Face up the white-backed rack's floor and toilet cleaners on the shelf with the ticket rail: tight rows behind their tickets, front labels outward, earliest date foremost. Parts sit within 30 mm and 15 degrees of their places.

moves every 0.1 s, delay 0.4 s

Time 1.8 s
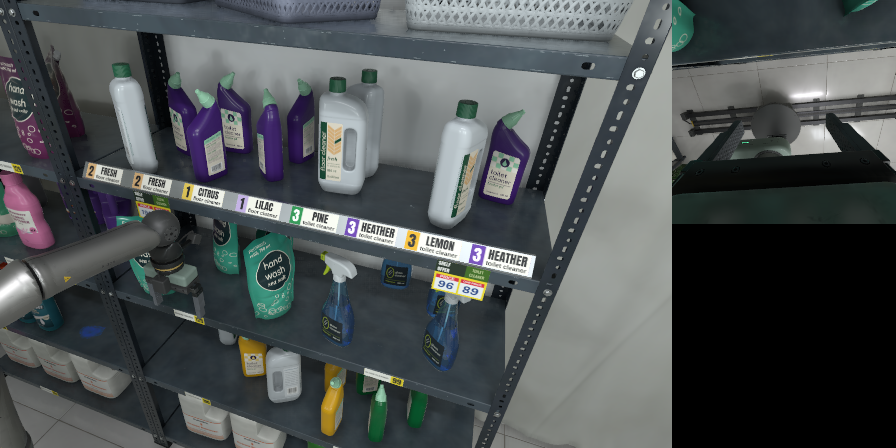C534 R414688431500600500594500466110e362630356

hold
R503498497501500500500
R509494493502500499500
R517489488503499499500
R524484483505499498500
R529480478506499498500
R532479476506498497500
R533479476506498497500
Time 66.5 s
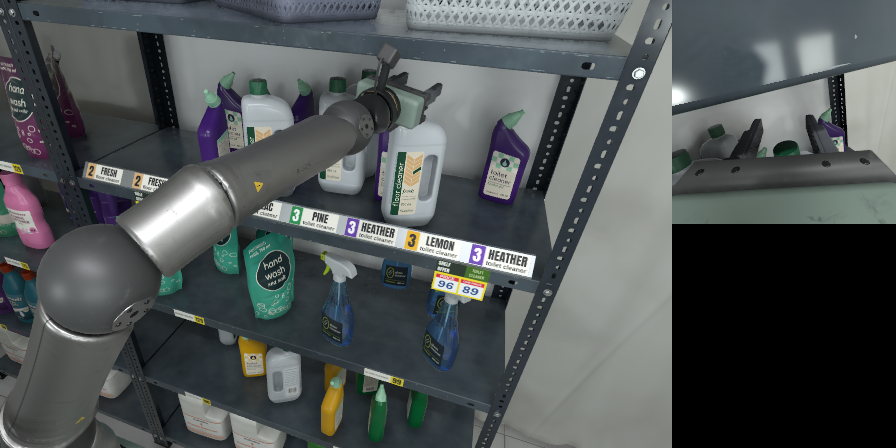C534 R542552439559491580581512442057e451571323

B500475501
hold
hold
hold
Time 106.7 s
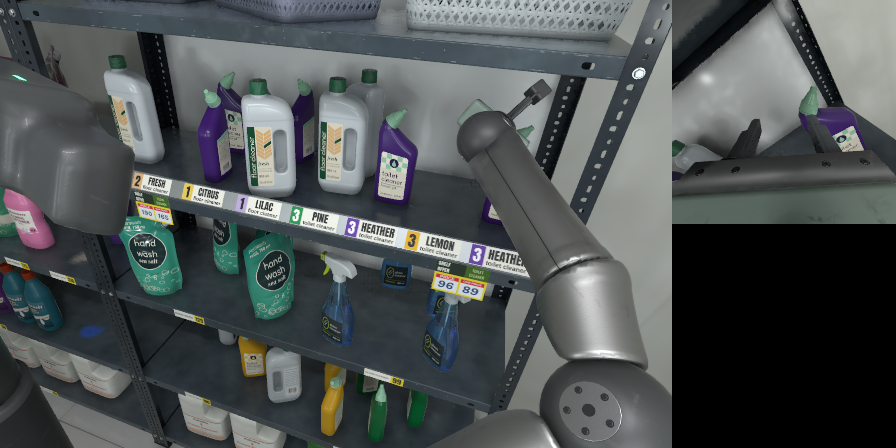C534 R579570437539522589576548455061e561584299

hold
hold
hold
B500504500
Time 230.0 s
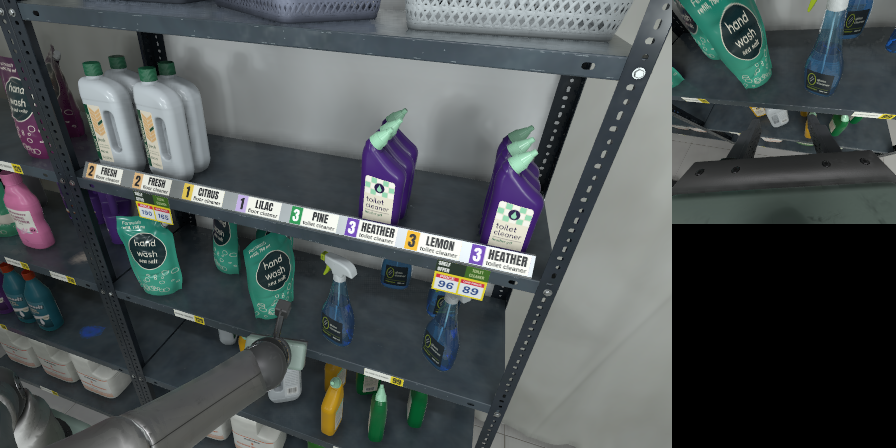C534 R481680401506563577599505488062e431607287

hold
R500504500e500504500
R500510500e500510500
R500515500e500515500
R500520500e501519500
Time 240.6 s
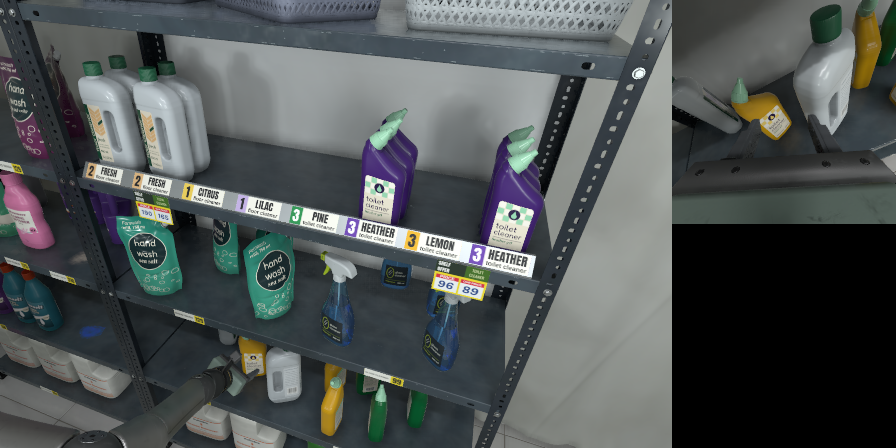C534 R443768457536554576577528443062e407685339

R485503519503518501500e505519532
R486504519504518500500e504523534
R487504518504518500500e504524534
R488505518504518499500
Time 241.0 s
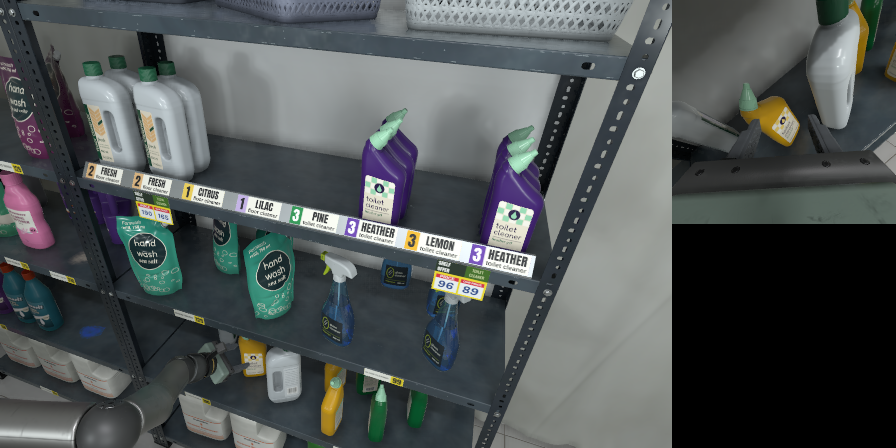C534 R437769465553554565558533425062e409684352

R489507518505518498500
R491506518505518498500
R493507517505517497500e492530538
R493508517506517496500e489532538
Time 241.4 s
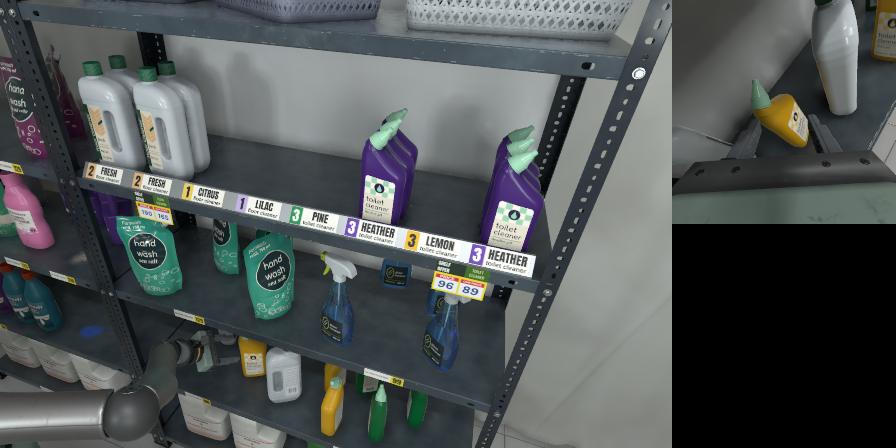C534 R430771473569551551535538414062e410693367

R494509516506517496500e486530539
R494508517505517495500
R495508515505517495500
R495508514505515495500e481515537
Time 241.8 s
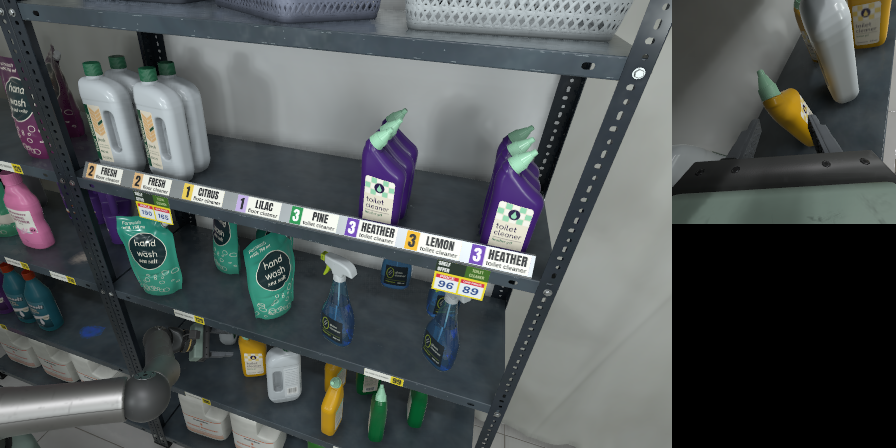C534 R426775481583545534512545411062e408705384

R496506510504511496500e484507532
R497504507502508497500e488502523
R499502503
hold
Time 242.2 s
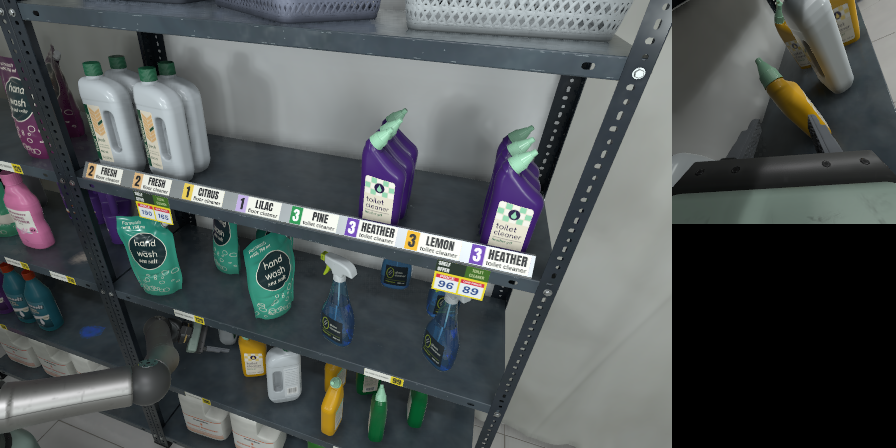C534 R423778488592537515492552415062e400717401

R500500500501500500500
hold
hold
R502498498498497502500
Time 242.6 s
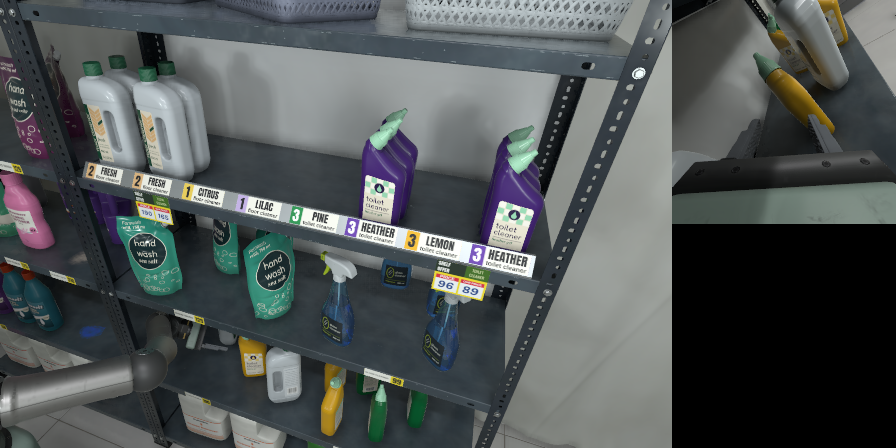C534 R422780491594533506486555418062e394719411

R503496496497495504500
R504493493496492506500
R505492492494488507500
R506491490493486508500
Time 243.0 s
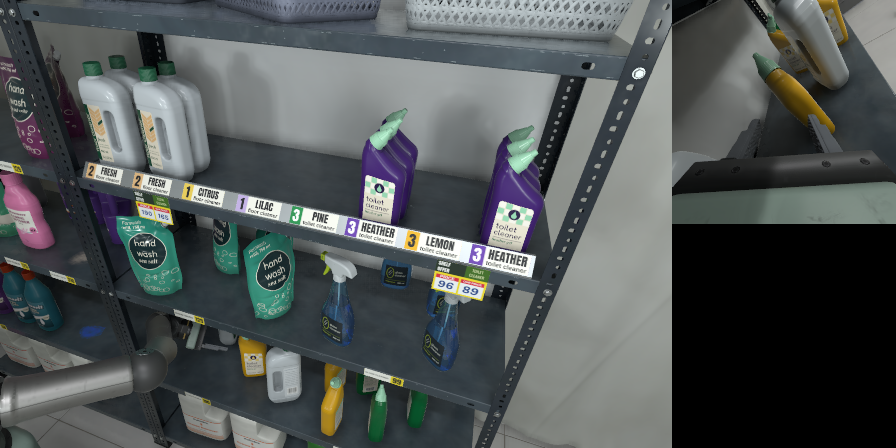C534 R422780491594534507486555418062e394719411

R506491490492486508500
R507491489492485507500
R507491490493484506500e511479468
R508491489493484505500
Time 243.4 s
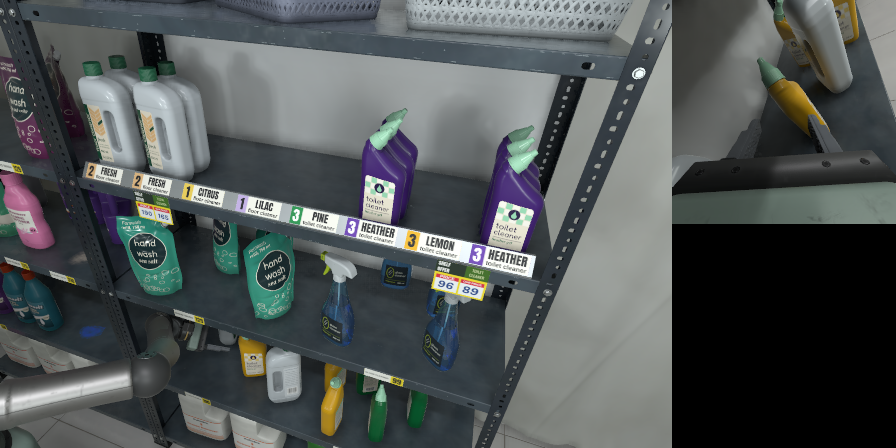C534 R424777487589543518495547412062e400713403

R508492489493484504500
R508492490494484503500
R509491490495483502500
R509491490495483500500e502478470
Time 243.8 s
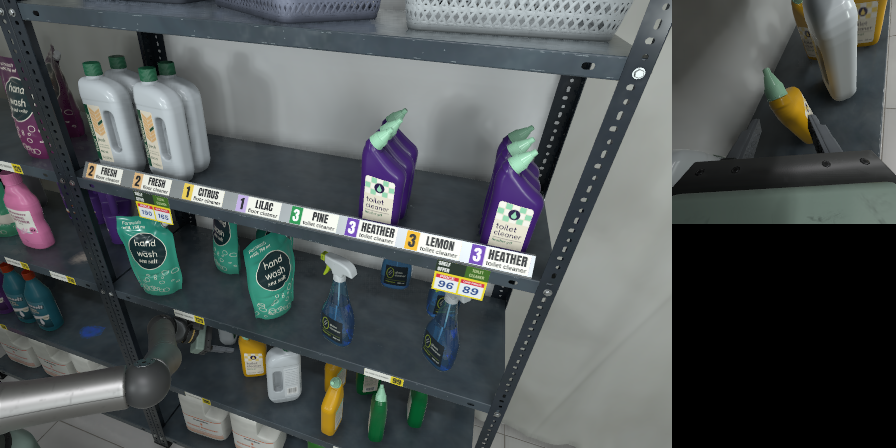C534 R427773483578554532512537408062e407702390

R510491490495483499500e500479474
R511491491496482498500e499480474
R512490490498482497500
R513491490500483496500
